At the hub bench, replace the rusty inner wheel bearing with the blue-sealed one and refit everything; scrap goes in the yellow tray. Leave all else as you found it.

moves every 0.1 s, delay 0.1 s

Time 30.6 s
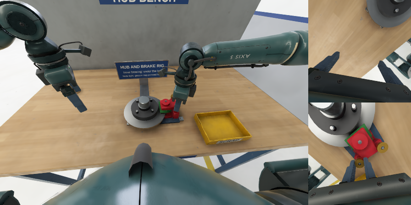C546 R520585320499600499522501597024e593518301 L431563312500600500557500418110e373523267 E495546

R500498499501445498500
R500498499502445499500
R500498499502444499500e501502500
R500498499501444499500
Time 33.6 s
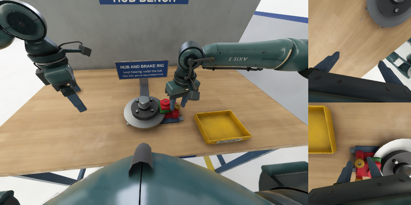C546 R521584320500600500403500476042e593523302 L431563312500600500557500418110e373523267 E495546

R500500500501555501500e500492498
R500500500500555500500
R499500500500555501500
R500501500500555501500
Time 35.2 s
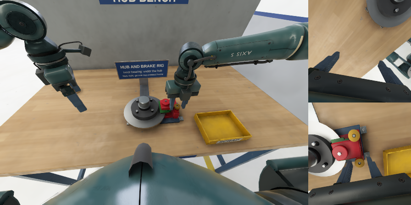C546 R520584320500600501600500504042e591513300 L430563312500600500557500418110e373523267 E495546

R500500500500555501500
R500500500500555501500
R500501500499555501500e496491498
R500500500500551501472
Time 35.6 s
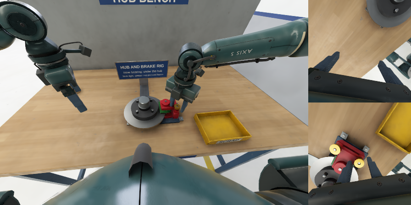C546 R520585320500600500570500428042e590510299 L431563312500600500557500418110e373523267 E495546

R500499500500532500500
R500500500500507500500
R500500501500478500500
R501500499500456499500
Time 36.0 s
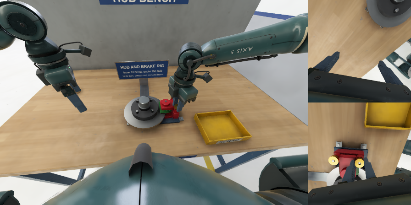C546 R520585320500600500539500408024e589508299 L431564312500600500557500418110e373523267 E495546

R501500499500447499500
R501500500500445499500
R500500500500445499500e501505501
R500500500500445498500
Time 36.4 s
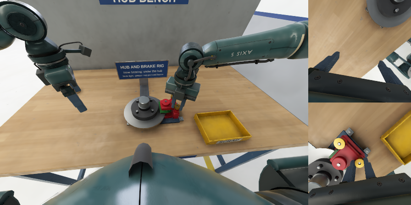C546 R520585320499600500591501458023e591512300 L431563312500600500557500418110e373523267 E495546

R500499500501445498500
R500499500501445499500
R500499500501445499500e500504502
R500499500501444499500
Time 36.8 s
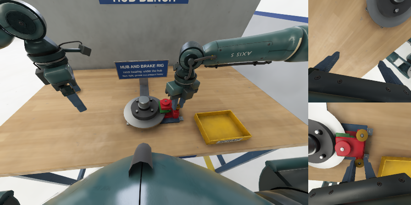C546 R520584320499600499592501539023e592515300 L430563312500600500557500418110e373523267 E495546

R500499500501444499500
R499499500502445499500
R499499499502445499500e500503501
R499499499502445499500
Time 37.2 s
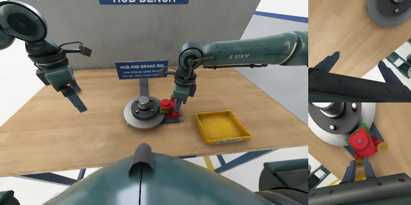C546 R521584320500600499522501598023e593518301 L430563312500600500557500418110e373523267 E495546

R499499499502445499500
R499498499501445500500
R499498499501444500500e501503500
R499498498501444500500
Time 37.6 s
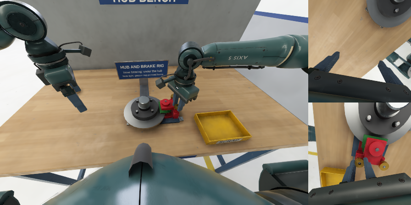C546 R521584320500600499442501582023e593521301 L430563312500600500557500418110e373523267 E495546

R499498498501445500500
R499498498501445500500e501503500
R499498498500445500500
R500498498500445500500
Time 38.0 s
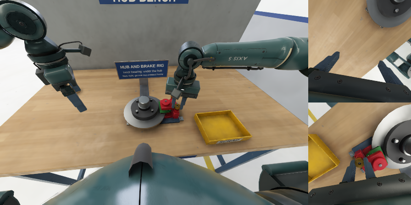C546 R520584320500600500401500512023e593522302 L430563312500600500557500418110e373523267 E495546

R500498498500445500500e501502500
R500497498500445499500
R500499498500444499500
R500500498500448499500
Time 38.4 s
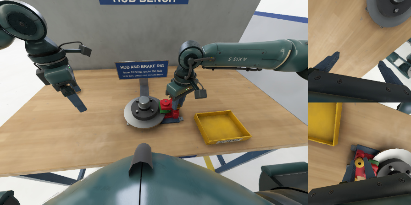C546 R520583320500600500425500434023e593524302 L431563312500600500557500418110e373523267 E495546

R500500499500468500500
hold
hold
hold
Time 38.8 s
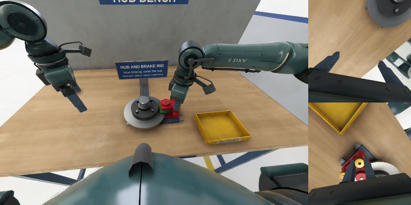C546 R520583320500600501456501410023e594526302 L431563312500600500557500418110e373523267 E495546

R500491499
R501482499499502500500
R505478500500508500500e503487495
R510480503500516500500
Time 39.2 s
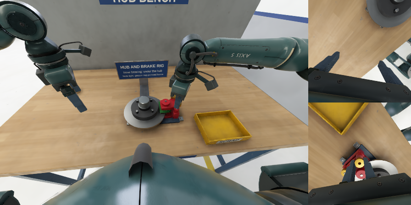C546 R521579320500600500453500412023e594524302 L431563312500600500557500418110e373523267 E495546

R517491505500529500500
R524503507500542500500
R528511509500549500500e519504486
R529514509500551501500e518503485
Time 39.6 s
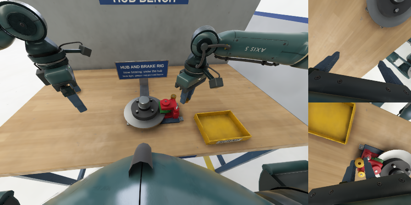C546 R529576323500600500416500446023e599522298 L431563312500600500557500418110e373523267 E495546

R530514509500552501500
R530515509500553500500
R530516509500553500500
R530515510500553500500
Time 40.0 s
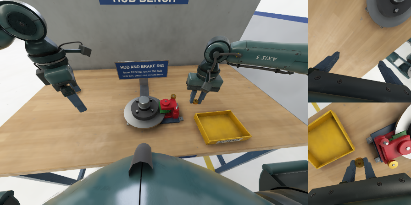C546 R542583327500600500403500523023e607525291 L430563312500600500557500418110e373523267 E495546

R530514509500553500500e514505485
R530514509500553500500e512504486
R529514509501553500500e512506486
R530515509501553500500e511508487
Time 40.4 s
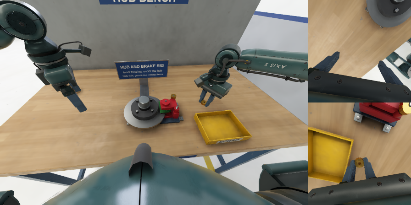C546 R555589331500600500449500586023e613528285 L430563312500600500557500418110e373523267 E495546

R530515509500553500500e509505488
R530514510500552500500
R529513509501552500500
R528514508501551500500
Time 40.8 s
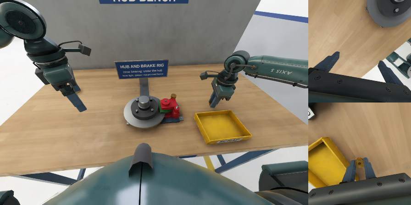C546 R569595335500600500527500596023e617530280 L430563312500600500557500418110e373523267 E495546

R523513507500543501500
R517511505500533500500
R509509503500520500500
R503508501500508500500
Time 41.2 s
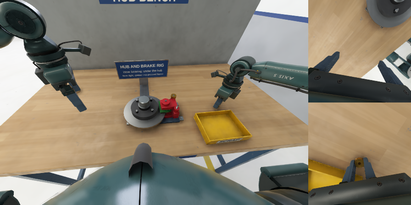C546 R577600338500600500574500568023e619533277 L430563312500600500557500418110e373523267 E495546

R500504500
R499503500500500500517
R499503500500500500500
hold
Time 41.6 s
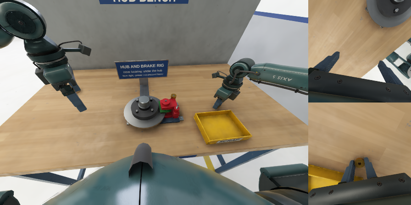C546 R578602338500600500579500562032e619534277 L431563312500600500557500418110e373523267 E495546

hold
hold
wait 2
R499492499500501500500
R497484499500503500500
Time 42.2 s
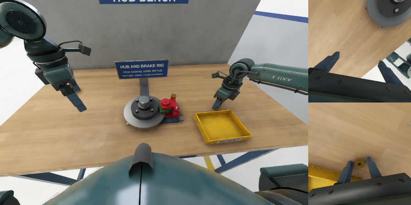C546 R578602338500600500579500562040e619534277 L430563312500600500557500418110e373523267 E495546

R491477500500510500500e498489502
R483475500500519500508
R472479500500531500500
R463484500500542501500
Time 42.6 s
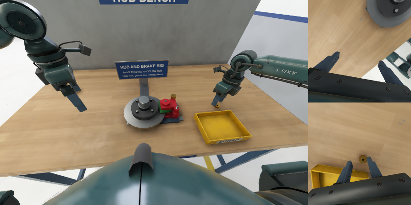C546 R574594338500600500588500548047e618530278 L431563312500600500557500418110e373523267 E495546

R459486500500548501500
R458487500500549500500e481487522
R458487500500549500500e479486522
R458486500501550501500e477486521
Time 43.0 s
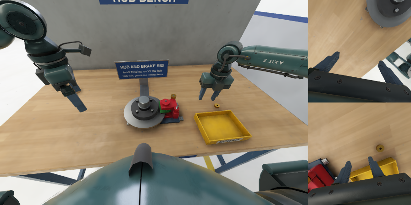C546 R557587338500600500598500482048e611526287 L430563312500600500557500418110e373523267 E495546

R458487500500550501500
R458487500500550501500
R458487500500550501500
R459487500500549501500
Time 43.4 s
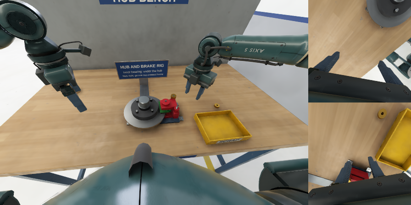C546 R540582337500600500567500426048e600520296 L430563312500600500557500418110e373523267 E495546

R462488500500544501500e471484514
R468491500500537501500
R479499500500525500500
R489506500500514500500
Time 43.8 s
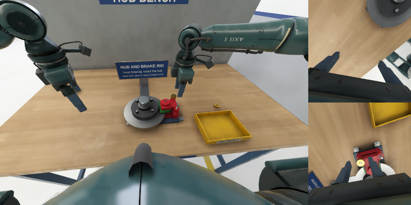C546 R523577337500600500504500400048e588514302 L431563312500600500557500418110e373523267 E495546

R496506500
hold
hold
R500508500
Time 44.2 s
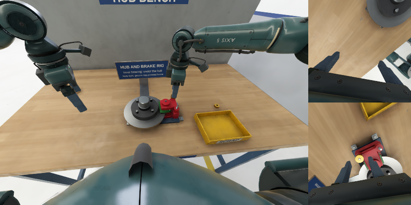C546 R519578337500600500486500401048e585514304 L431563312500600500557500418110e373523267 E495546

R500515500500500500489
R500516500
R500513500
R500508500
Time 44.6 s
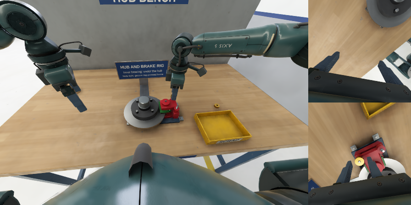C546 R519583337500600500485500401038e585516305 L431563312500600500557500418110e373523267 E495546

hold
hold
R500500500500500501477
hold
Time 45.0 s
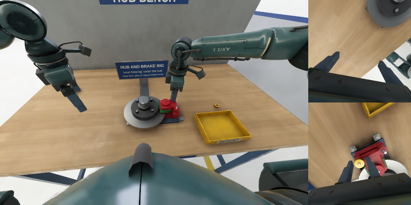C546 R519585337500600500486500401037e585517305 L430563312500600500557500418110e373523267 E495546

hold
hold
R500499499500496499500
R500499499500477499500
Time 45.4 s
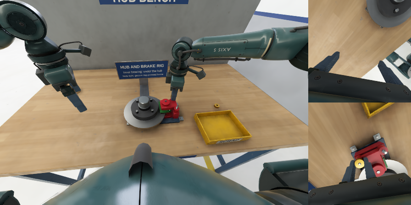C546 R519585337499600500486500401024e586518305 L430563312500600500557500418110e373523267 E495546

R500499499500457499500
R500499499500447499500
R500499499500445499500
R500499499500445499500e499502501
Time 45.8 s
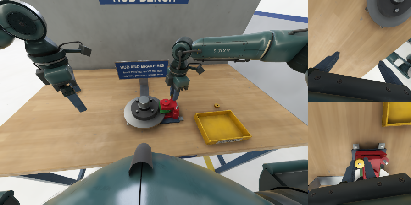C546 R519585337500600500539500408024e586520305 L430563312500600500557500418110e373523267 E495546

R500499499500444499500
R500499499501444499500
R500499499501445499500
R500499499501445499500
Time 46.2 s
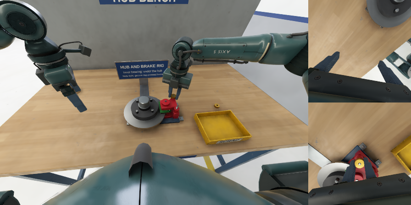C546 R519585337499600500594501467024e587522305 L431563312500600500557500418110e373523267 E495546

R500499499500445498500
R500499499501444498500e499502501
R500499499501444498500
R500499499501445498500
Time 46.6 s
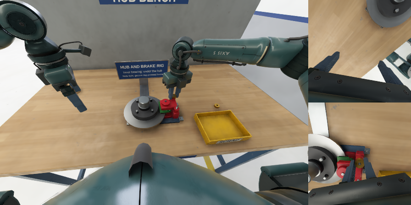C546 R519585337499600500593501538024e587524306 L430563312500600500557500418110e373523267 E495546

R500500499501445499500
R500500499501444499500e500501500
R500500499502444499500
R500500499502445499500
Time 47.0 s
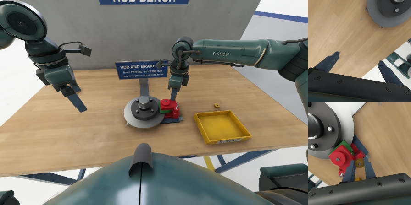C546 R519585337499600499524501597024e587526306 L430563312500600500557500418110e373523267 E495546

R500500499501445499500
R500500499501444500500
R500500499501444500500
R500500499501445500500e500500500
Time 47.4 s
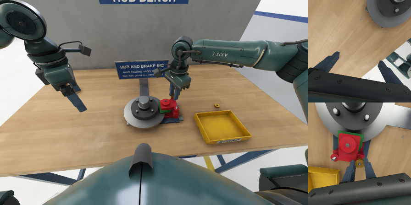C546 R519585337500600499444501583024e587527306 L430563312500600500557500418110e373523267 E495546

R500500499501445500500
R500500499501445500500
R500500499500444499500
R500500499500444499500
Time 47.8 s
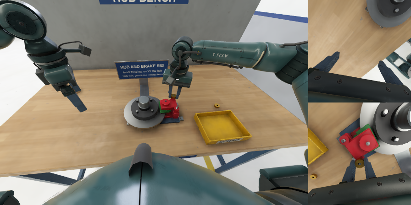C546 R519585337500600500401500515024e587528306 L431563312500600500557500418110e373523267 E495546

R500500499500445499500
R500500499500445499500e500500500
R500500499501448499500
R500500499501468499500
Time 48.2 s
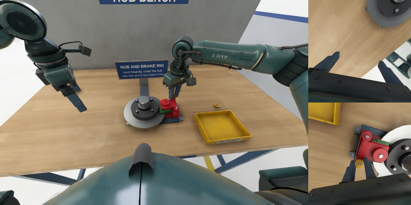C546 R519585337499600500417499445024e588530306 L431563312500600500557500418110e373523267 E495546

R500500499501488499500
hold
hold
R500500499501523499517
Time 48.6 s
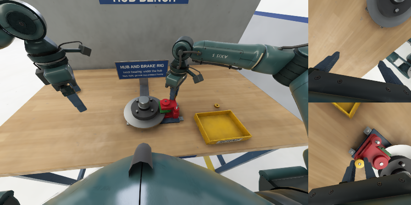C546 R519585337499600499444499417024e588530306 L430563312500600500557500418110e373523267 E495546

R500500499501547499500
R500500500501555500500
R500500501500555500500e501495499
R500500500500555500500
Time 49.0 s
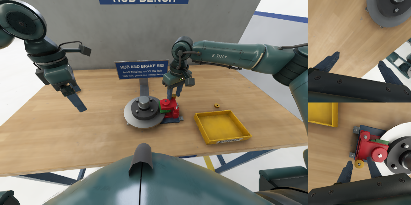C546 R519585337500600500409500459041e587530307 L431563312500600500557500418110e373523267 E495546

R500499500500555501500
R500500500500555501500
R500500501500555501500e500494499
R500500500500555500500
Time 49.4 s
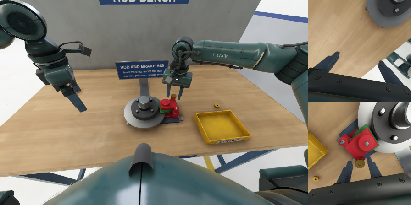C546 R519585337500600500408500540041e587529306 L431563312500600500557500418110e373523267 E495546

R500500500500555500500
R500500500500555501500
R500500500500555501500
R500500500500555501500e500494499
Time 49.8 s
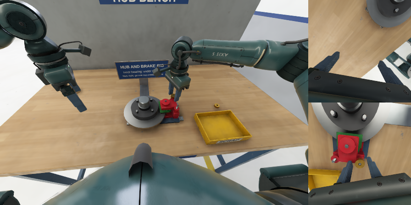C546 R519585337500600500468500595041e587527306 L430563312500600500557500418110e373523267 E495546

R500500500500555500500
R500500500500555500500
R500500500500555501500
R500500500500555501500
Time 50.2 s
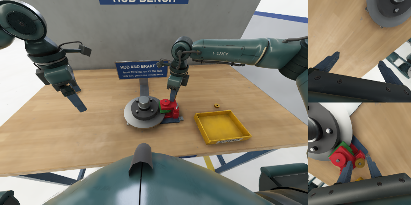C546 R519585337500600500549500587041e587525306 L431563312500600500557500418110e373523267 E495546

R500500500500555501500e499493499
R500500500500555500500
R500499500500555500500
R500500500500555501500
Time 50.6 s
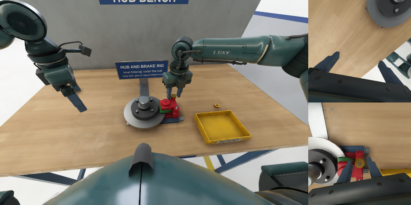C546 R519585337500600500595500532041e587523306 L431563312500600500557500418110e373523267 E495546

R500500500500555501500
R500500500500555500500e499493499
R500500500500555500500
R500500500500555501500
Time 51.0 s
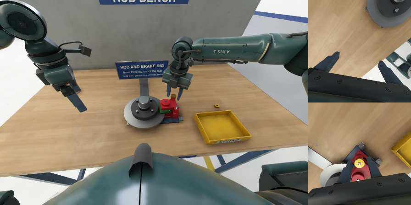C546 R519585337500600500582500442041e586521305 L430563312500600500557500418110e373523267 E495546

R500500500500551501473
R500500500500532500500
R500500500500507500500
R500500500500478500500
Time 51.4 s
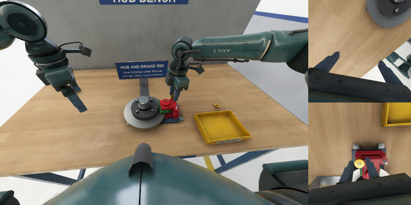C546 R519585337500600500526500403029e586519305 L430563312500600500557500418110e373523267 E495546

R500500499500456499500e500501500
R500500500500447499500
R500500500500445499500
R500500500500445499500
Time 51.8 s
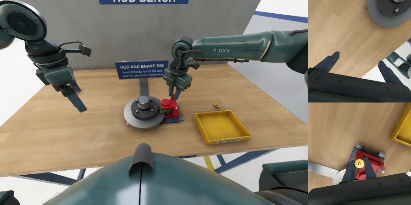C546 R519585337500600501564501423025e586520305 L430563312500600500557500418110e373523267 E495546

R500500500500445499500
R500500500500445498500
R500500500500445498500e499501501
R500500500501445498500
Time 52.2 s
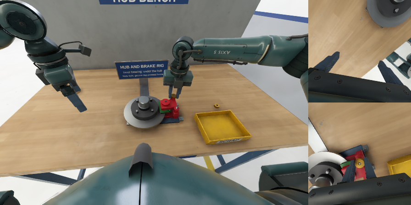C546 R519585337499600500600501496025e587523306 L430563312500600500557500418110e373523267 E495546

R500500500501445498500
R500500500501445498500
R500500500502444498500
R500500500502444498500
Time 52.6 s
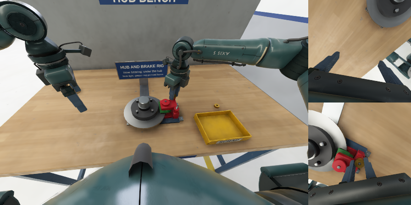C546 R519585337499600499562502578025e587525306 L431563312500600500557500418110e373523267 E495546

R500500500502445499500e500501500
R499500499502445499500
R499500499502445499500
R499500499502445500500
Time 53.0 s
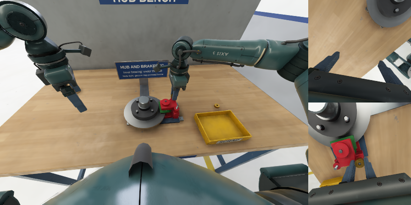C546 R519585337500600499483501599025e587526306 L430563312500600500557500418110e373523267 E495546

R499500499501445500500
R500500499501444500500e502500499
R500500499501444500500
R500500499501445500500
